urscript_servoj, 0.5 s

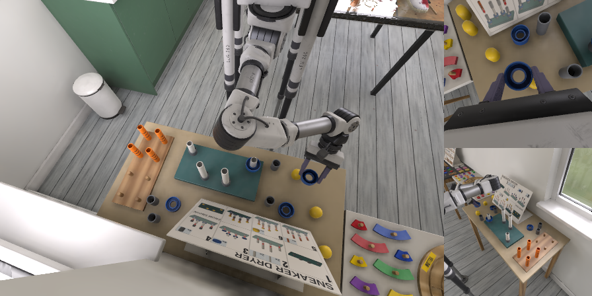R joints 13 94 -109 133 -123 99 140, 577 228 92, 55 -17 -82, -30 -95 -1, 56. Torso joints 670. Base. Camera 853 -4 815, -41 -13 -90, -19 98 -6
servoj([0.2256, 1.6450, -1.9044, 2.3137, -2.1476, 1.7363, 2.4385])
rq_move(125)
set_torso([0.670])
set_base([0.000, 0.000, 0.0000])

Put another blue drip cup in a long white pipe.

servoj([0.5507, 1.8236, -1.8115, 2.4369, -1.9611, 1.7080, 2.5008])
rq_move(157)
set_torso([0.669])
